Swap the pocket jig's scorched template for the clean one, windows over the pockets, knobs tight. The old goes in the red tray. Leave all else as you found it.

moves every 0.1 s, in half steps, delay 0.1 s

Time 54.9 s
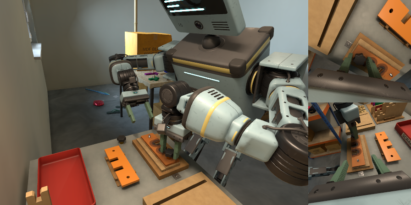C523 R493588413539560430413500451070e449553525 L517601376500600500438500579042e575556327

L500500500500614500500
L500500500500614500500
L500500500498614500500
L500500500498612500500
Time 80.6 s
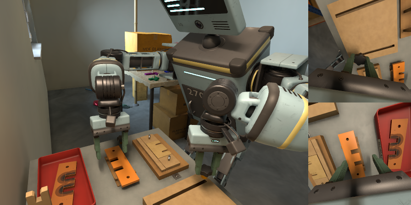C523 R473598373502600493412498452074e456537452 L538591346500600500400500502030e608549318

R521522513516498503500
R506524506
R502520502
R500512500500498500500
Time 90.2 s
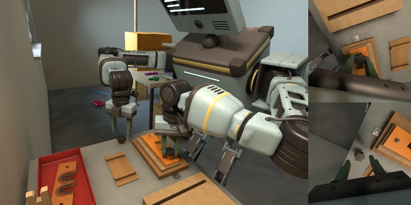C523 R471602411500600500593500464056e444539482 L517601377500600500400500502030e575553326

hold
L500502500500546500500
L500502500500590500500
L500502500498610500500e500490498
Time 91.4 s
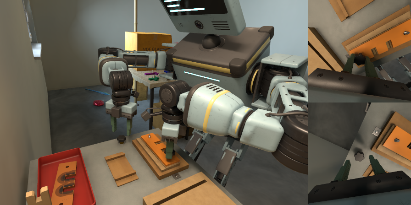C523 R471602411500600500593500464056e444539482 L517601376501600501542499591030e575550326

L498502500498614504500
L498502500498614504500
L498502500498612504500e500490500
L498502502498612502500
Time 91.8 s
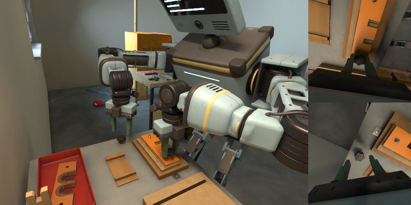C523 R471602411500600500593500464056e444539482 L517601376501600500595499531030e575549325

L498500502498614504500
L498500502498614504500
L498500502498614502500
L498500502500614502500
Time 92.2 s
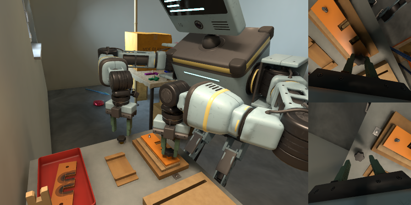C523 R471602410500600500593500464056e444539482 L517601376501600500591499460030e575548325

L500500502500614502500e506492496
L500500502500612502500
L500500502500614502500
L500500502500614502500
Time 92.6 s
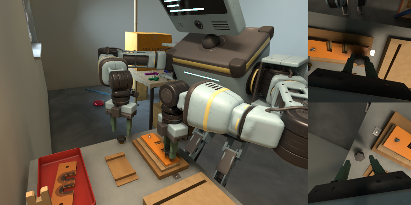C523 R471602411500600500593500464056e444539482 L517601376501600500521500402030e575547325

L500500502500606502500
L500500502500568502500
L500500502500526502500
hold
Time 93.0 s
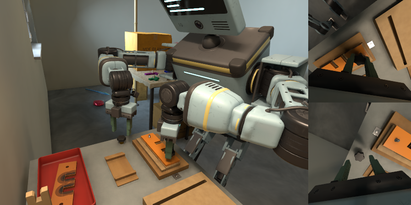C523 R471602410500600500593500464056e444539482 L517601376501600500471500404030e575547325

hold
L500500502500498502512
L500500502500492502500e506494496
L500500500500474502500
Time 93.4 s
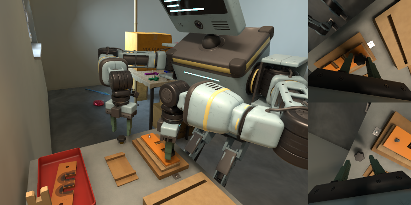C523 R471602411500600500593500464056e444539482 L517601377500600500471500404042e575547325

L500500498502454502500
L500500498502424500500
L500500500502400500500
L498500500500388500500
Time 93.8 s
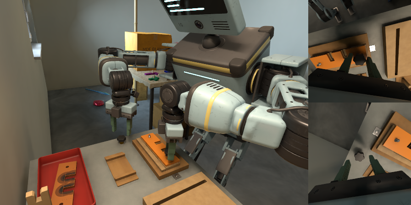C523 R471602411500600500593500464056e444539482 L517601376500600500514500401042e575547325

L500500500500388500500e496498502
L500500500502388500500
L500500500502386500500
L500500500502388500500
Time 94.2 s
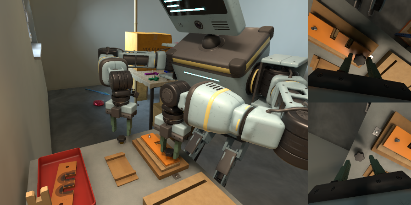C523 R471602411500600500593500464056e444539482 L517601377500600500588500452042e575548325

L500500500500388500500
L500500500500388500500e500500500
L500500500502386500500
L500500500502386500500
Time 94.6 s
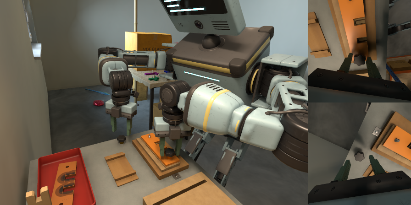C523 R471602411500600500593500464056e444539482 L517601377500600500597500523042e575549325

L500502500502388500500
L500500500500388500500e502502498
L500500500500386500500
L500500500500386500500
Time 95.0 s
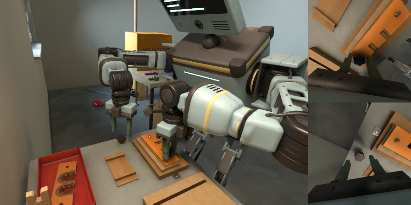C523 R471602411500600500593500464056e444539482 L517601377500600500549500587042e575550326

L500500500502386500500
L500500500502386500500e500502500
L500502500500388500500
L500500500500388500500
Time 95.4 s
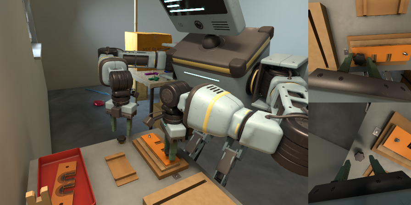C523 R471602410500600500593500464056e444539482 L517601377500600500467500595042e575551326

L500500500502388500500
L500500500502386500500
L500500500502386500500e502504500
L500500500500386500500
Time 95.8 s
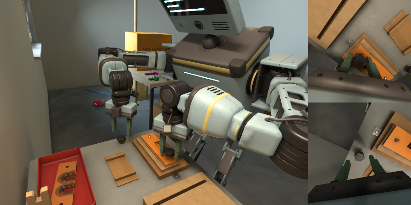C523 R471602411500600500593500464056e444539482 L517601377500600500408500540042e575553326

L500500500500394498478
L500500500502432500500
hold
L500500500500518500500
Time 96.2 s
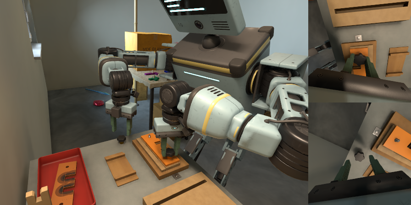C523 R471602411500600500593500464056e444539482 L517601377500600500402500479030e575554326

L500500500498550500500
L500500500498582500500e500488498
L500500500500602500500
L500500500498612500500
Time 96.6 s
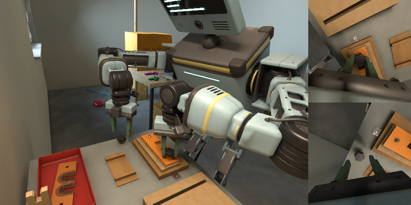C523 R471602411500600500593500464056e444539482 L517601376500600500405500532030e575552326

L500500500498614500500
L498500500498614500500
L498500500498612500500e500488498
L498500500498612500500
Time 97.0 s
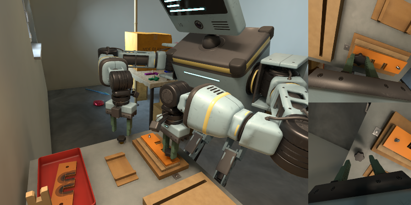C523 R471602410500600500593500464056e444539482 L517601376500600501460500592030e575551326

L498500500498614500500
R500502500 L498500500498614502500
L498500500498614502500
L498500500498614502500e498490500
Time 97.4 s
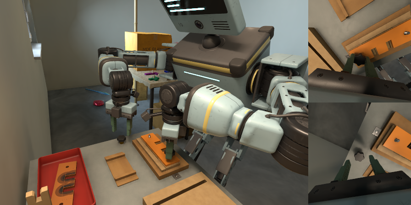C523 R471602410500600500593500464056e444539482 L517601376501600501541499591030e575550326

L498500500498614502500
L498500500498612502500
L498500500498614504500
L498500500498614504500
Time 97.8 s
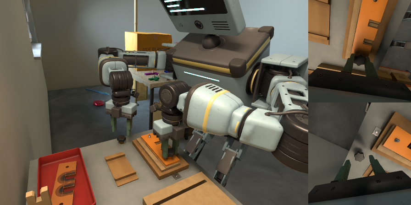C523 R471602411500600500593500464056e444540482 L517601376501600500595499530030e575549326

L498500500500612502500e502490498
L498500500500614502500
L498500500500614502500
L498500500500612502500
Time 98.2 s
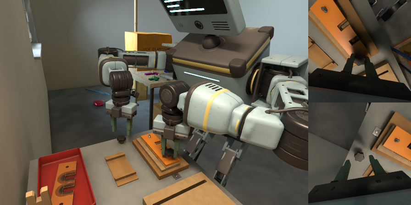C523 R471602411500600500593500464056e444540482 L517601376501600500591499459030e575548325

L498500500500612502500
L498500500500614502500e504494498
L498500500500614502500
L498500500500612502500
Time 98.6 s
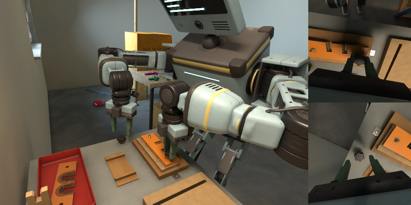C523 R471602411500600500593500464056e444539482 L517602376501600500520500402030e575547325

L498500500500604502500
L498500500500568502500
L498500500500526502500
hold
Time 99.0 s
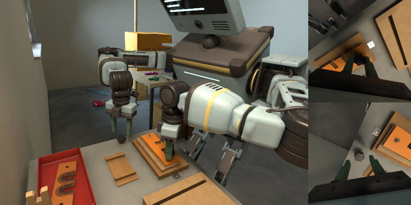C523 R471602411500600500593500464056e444539482 L517602376500600500470500404030e575547325

hold
L498500500500498502512
L498500500500492502500
L500500500500472500500e500494500
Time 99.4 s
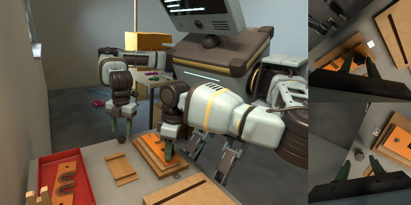C523 R471602411500600500593500464056e444539482 L517601376500600500471500404042e575547325

L502500500500446500500
L500500500500420500500
L500502500502398500500
L500500500502390500500
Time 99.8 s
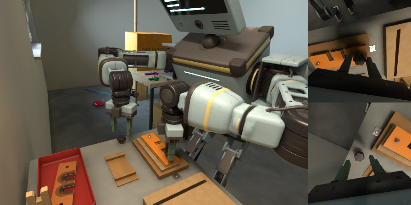C523 R471602411500600500593500464056e444539482 L517602376500600500527500404042e575547325

L500500500502388500500e500500500
L500500500500388500500
L500500500500388500500
L500500500502388500500
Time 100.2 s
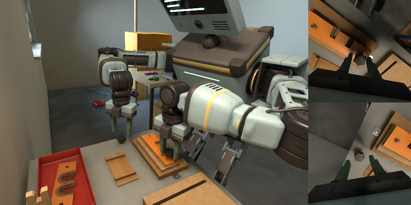C523 R471602411500600500593500464056e444539482 L517602376500600500589500455042e575548325

L500500500502386500500
L500500500500386500500e502500498
L500500500500388500500
L500500500500388500500
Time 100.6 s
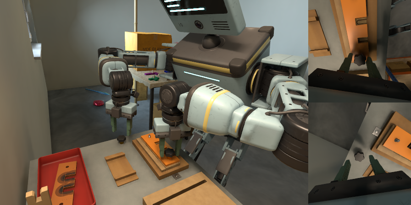C523 R471602411500600500593500464056e444539482 L517602376500600500593500536042e575549325

L500500500502386500500
L500500500502386500500
L500500500500388500500e500500500
L500500500500388500500
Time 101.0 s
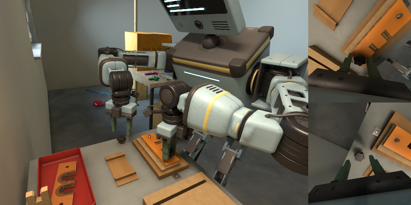C523 R471602410500600500593500464056e444539482 L517602376500600500545500589042e575550326

L500500500500388500500
L500500500502386500500
L500500500502388500500
L502500500500388500500e500502500
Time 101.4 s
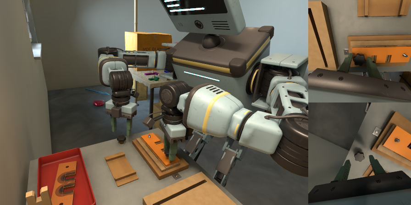C523 R471602411500600500593500464056e444539482 L517602376500600500465500594042e575551326

L500500500500386500500
L500500500500386500500
L500500500502388500500
L500500500502386500500e498504502
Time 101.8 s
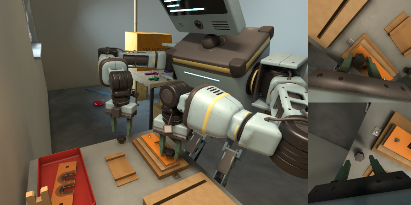C523 R471602411500600500593500464056e444539482 L517602376500600500407500537042e575553326

L500500500502394500478
L500500500500432500500
L500500500500476500500
L500500500500522500500
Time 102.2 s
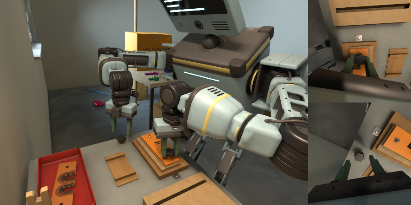C523 R471602411500600500593500464056e444540482 L517601376500600500403500476031e575554326

L500500500500556500500
L500500500498586500500
L500500500498604500500e498488500
L500500500498612500500
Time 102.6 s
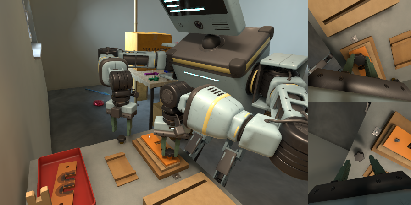C523 R471602410500600500593500464056e444539482 L517602376500600500405500533030e575553326

L500500500498614500500
L500500500498612500500
L500500500498614500500
L500500500498614502500e498488500
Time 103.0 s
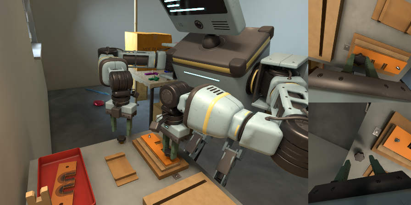C523 R471602411500600500593500464056e444539482 L517602376501600501461500592030e575552326

L500500500498612502500
L500500500496614502500
L500500500496614502500
L500500500498614502500
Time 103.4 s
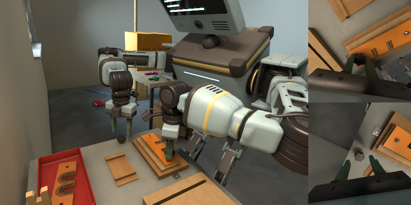C523 R471602410500600500593500464056e444539482 L517602376501600501532499595030e575550326

L498500500498614502500e498488500
L498500500498612502500
L498500500498614504500
L498500500498614504500
